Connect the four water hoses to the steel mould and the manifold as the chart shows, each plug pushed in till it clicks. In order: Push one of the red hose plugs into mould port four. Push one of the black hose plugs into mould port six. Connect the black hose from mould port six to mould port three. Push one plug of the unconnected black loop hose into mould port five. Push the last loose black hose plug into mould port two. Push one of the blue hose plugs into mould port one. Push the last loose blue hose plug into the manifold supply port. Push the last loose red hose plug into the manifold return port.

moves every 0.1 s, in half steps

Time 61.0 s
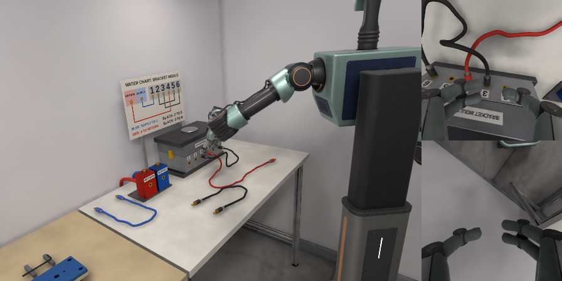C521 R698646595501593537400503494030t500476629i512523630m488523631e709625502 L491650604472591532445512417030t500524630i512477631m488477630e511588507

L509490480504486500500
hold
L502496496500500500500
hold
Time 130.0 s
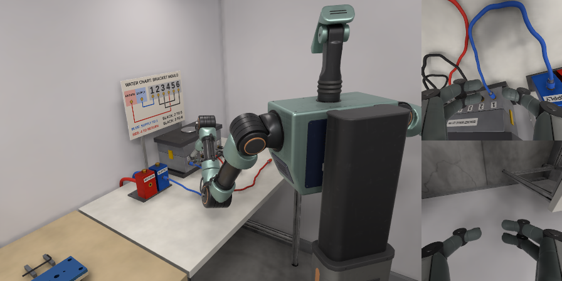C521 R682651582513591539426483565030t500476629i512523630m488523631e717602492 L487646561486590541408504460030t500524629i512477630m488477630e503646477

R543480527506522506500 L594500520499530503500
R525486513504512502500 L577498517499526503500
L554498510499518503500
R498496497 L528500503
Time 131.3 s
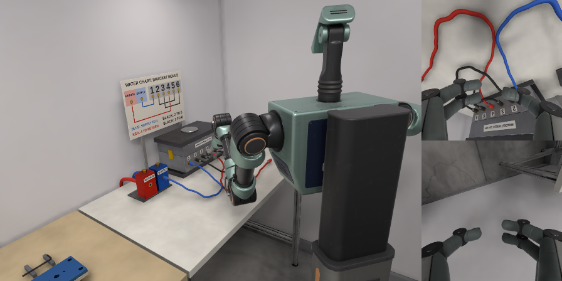C521 R688649586515591539433480572030t500476629i512523630m488523631e717599493 L505646565492590542402501479030t500524629i512477630m488477630e524647483

R500496496 B499504509
B497510520
B494515532
B492520543
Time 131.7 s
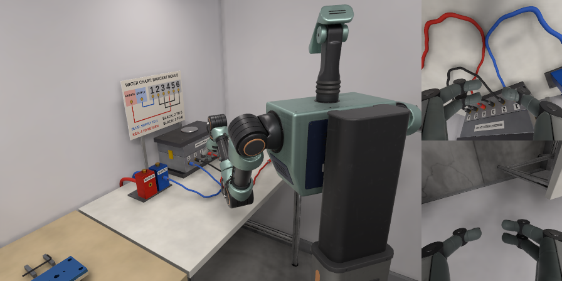C521 R678649589512591540430480568030t500476629i512523630m488523631e711599497 L496646559489590541403501474030t500524629i512477630m488477630e518647478

B490525552
B489529561
B488531567
L501498497 B487534574
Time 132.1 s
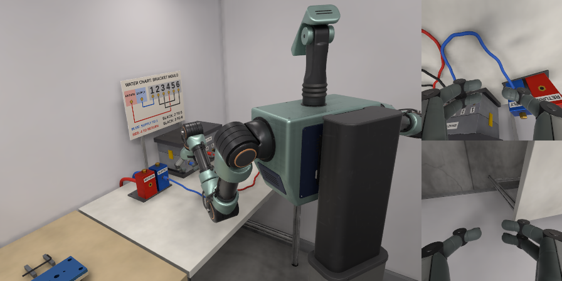C521 R639649595505591542419480555030t500476629i512523630m488523631e689599511 L466646533482590539410501457030t500524629i512477630m488477630e502647457

B486536576
B484538581
B484537581
B485536578
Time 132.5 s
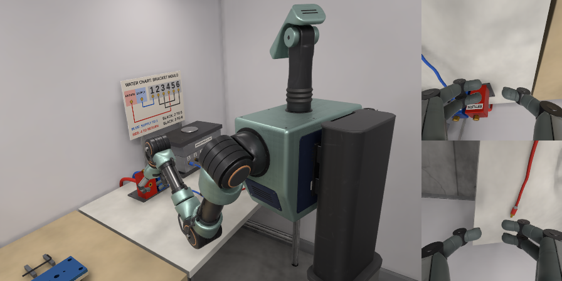C521 R588649592496591542408480534030t500476629i512523630m488523631e657599521 L434646491474590534422501438030t500524629i512477630m488477630e488647426

B486535577
B486533573
B488531567
B490527558
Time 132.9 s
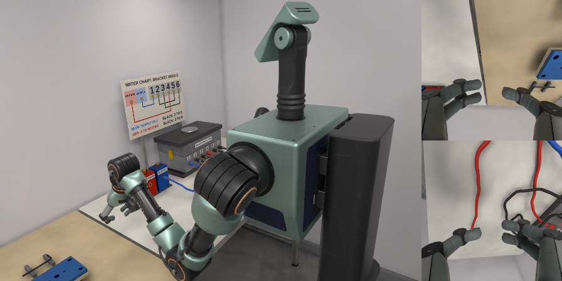C521 R544649579487591540403480514030t500476629i512523630m488523631e625599525 L414646447468590528437501422030t500524629i512477630m488477630e481647396

B491523550
B493518539
B495513529
B497508517
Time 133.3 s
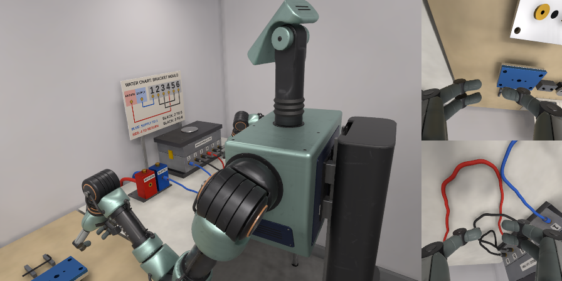C521 R519649566482591538402480502030t500476629i512523630m488523631e607599524 L408646420464590524447501415030t500524629i512477630m488477630e479647377

hold
hold
R502500503 B500500500
R503500519501504502500
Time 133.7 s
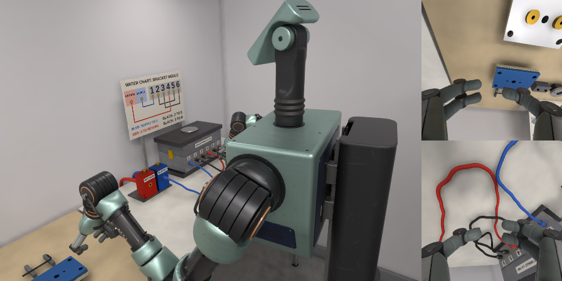C521 R517649566481591538402480500030t500476629i512523630m488523631e605600523 L407646418464590523448501414030t500524629i512477630m488477630e480647376

R503500538501508502500
R507504567502510503500
R512510588502514503500
R521514598505518504500
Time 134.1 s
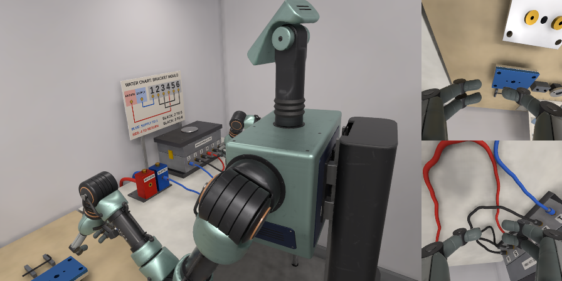C521 R518650579482590540403478508030t500476629i512523630m488523631e600608522 L407646418464590523448501414030t500524629i512477630m488477630e480647375

R528514599505518504500
R541512593505518504500
R553512585504520502500
R569512574503520501500
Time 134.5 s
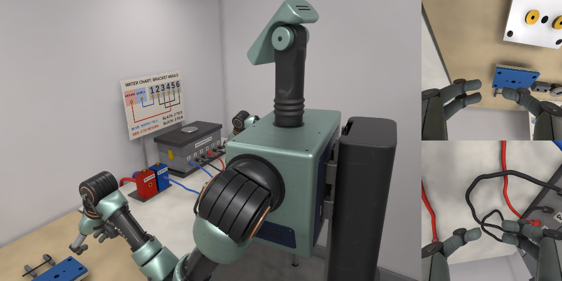C521 R527654600486589543405475521030t500476629i512523630m488523631e594611522 L407646418464590523448501414030t500524629i512477630m488477630e480647375

R578510562502520499500
R591510553501520497500
R597510540497518495500
R601508527493518493500
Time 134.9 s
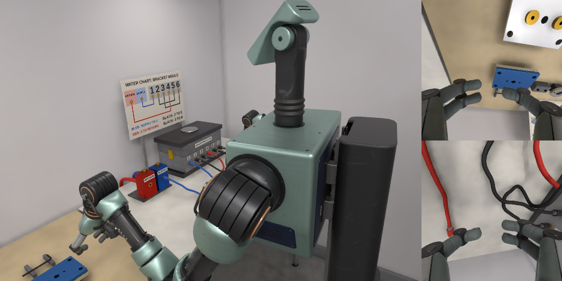C521 R545657612494590544409477534030t500476629i512523630m488523631e598606524 L407646418464590523448501414030t500524629i512477630m488477630e480647375

R603508519489518490500
R600514511489516490500
R594522509491514489500
R567528504493510490500
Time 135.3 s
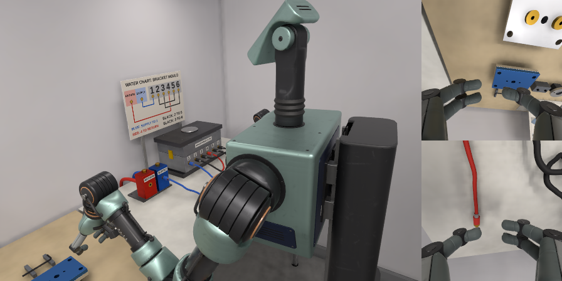C521 R566661616505593537412486546030t500476629i512523630m488523631e601601524 L407646418464590523448501414030t500524629i512477630m488477630e479647375

R538532499497506495500
R517520496499504498500
R507506496
R502498496
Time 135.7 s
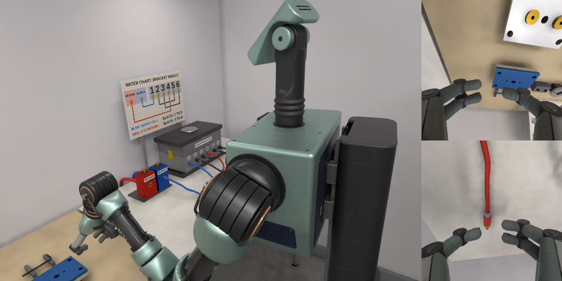C521 R571666616508593535413489549030t500476629i512523630m488523631e601603524 L407646418464590523448501414030t500524629i512477630m488477630e479647375

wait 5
R500496496
hold
hold
hold
R506504501
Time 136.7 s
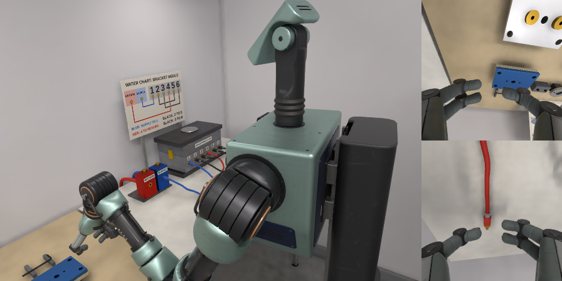C521 R571666616508593535413489549030t500476629i512523630m488523631e600603524 L407646418464590523448501414030t500524629i512477630m488477630e479647375

R510514505
R516526514
R519534519
R513540513
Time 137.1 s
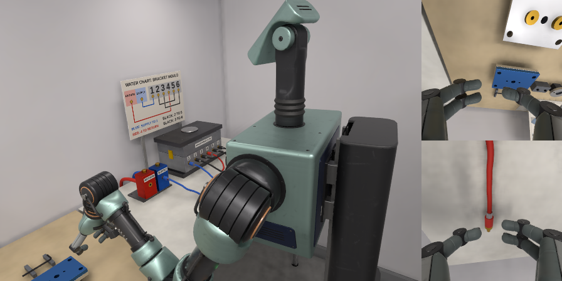C521 R574671619508594534414489549030t500476629i512523630m488523631e595608524 L407646418464590523448501414030t500524629i512477630m488477630e479647375

R508542505t500503500i500497500m500497500
R504536500t500504499i500498499m500498499
R501526497501498497500t500503500i500498500m500498500
R500510496t500503499i500498499m500498499
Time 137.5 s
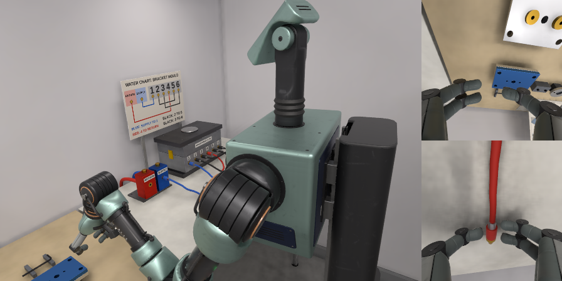C521 R575680620508594534413490549025t500479629i512521630m488521630e589611524 L407646418464590523448501414030t500524629i512477630m488477630e479647375

R500502496500500500500t500505498i500496498m500495498
Rt500499500i500499500m500499500
Rt500502500i500497500m500497500
Rt500502502i500497502m500497502
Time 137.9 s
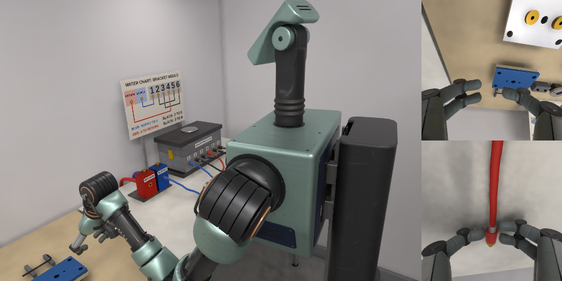C521 R575681620508594534413490548021t500481628i512519629m488518630e589612524 L407646418464590523448501414030t500524629i512477630m488477630e479647375

Ri500496501m500496501
Rt500503501i500496501m500496501
Rt500504500i500495500m500495500
Rt500499500i500499500m500497500
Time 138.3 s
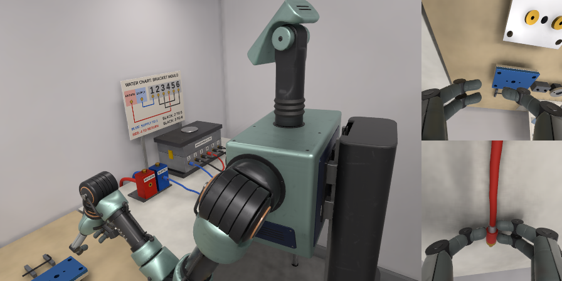C521 R575681620508594534413490549014t500484630i512515631m488515631e589612524 L407646418464590523448501414030t500524629i512477630m488477630e479647375

Rt500504497i500496498m500496497
Rt500510493i500492495m500492495
Rt500514491i500489494m500489493
Rt500515491i500489494m500487493
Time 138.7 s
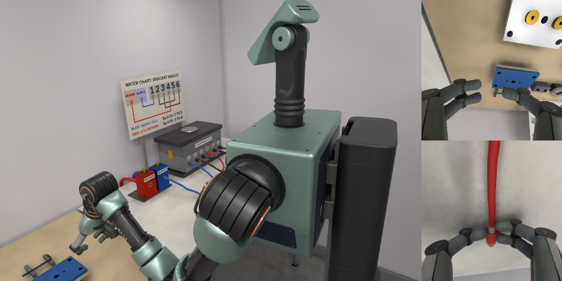C521 R575681620508594534413490549012t500484629i512513630m488514631e589612524 L407646418464590523448501414030t500524629i512477630m488477630e479647375

hold
hold
R502478496i500489494
R503456498
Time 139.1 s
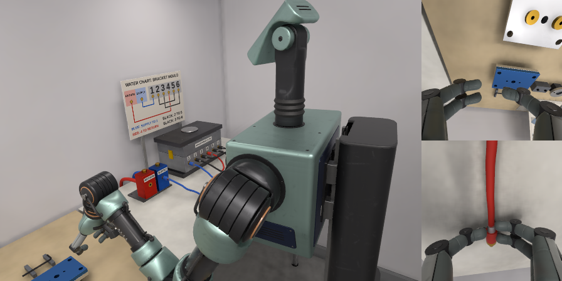C521 R575680620508594534413490549011t500484629i512512630m488514631e590611524 L407646418464590523448501414030t500524629i512477630m488477630e479647375

R503432498
R500422496
R500428496
R500448496
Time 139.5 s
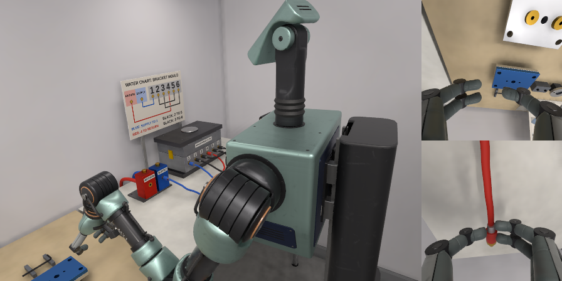C521 R575665620508593535413490549011t500484630i512512630m488514631e596604525 L407646418464590523448501414030t500524629i512477630m488477630e479647375

R501472497
R502490496
R502496496
hold
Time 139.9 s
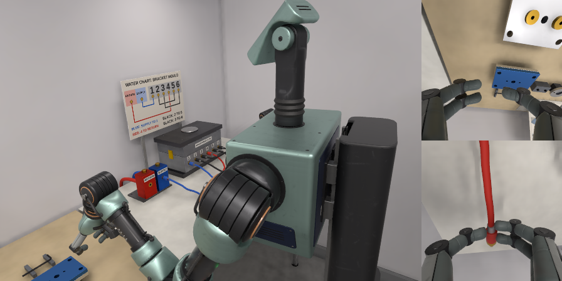C521 R575662620508594534413490549011t500484630i512512630m488514631e597603525 L407646418464590523448501414030t500524629i512477630m488477630e479647375

R498494494
R482492488501494502500
R464488481501490502500
R438482471501482502500
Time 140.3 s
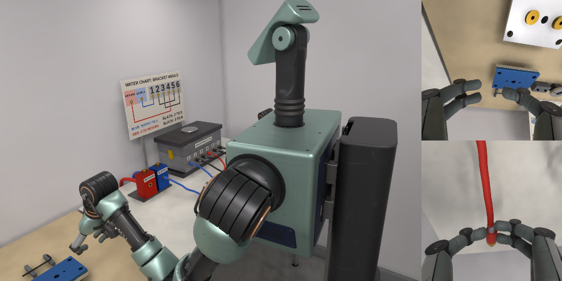C521 R571661619506593535411489545011t500484630i512512630m488514631e599602525 L407646418464590523448501414030t500524629i512477630m488477630e479647375

R420480461499476503500
R413478454499474503500
R408478450502472503500
R410480446502472503500
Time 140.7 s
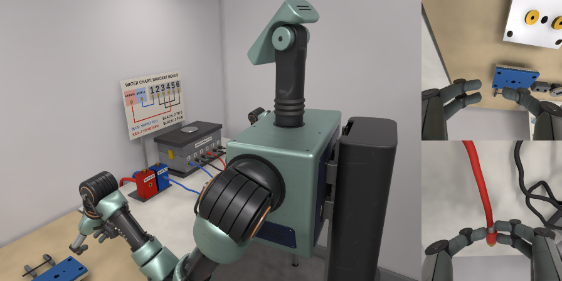C521 R552657610498593536405488528011t500484630i512512630m488514631e600602524 L407646418464590523448501414030t500524629i512477630m488477630e479647375

R415482443501472502500
R418484439503470501500
R418484432504468500500
R426486429503470498500
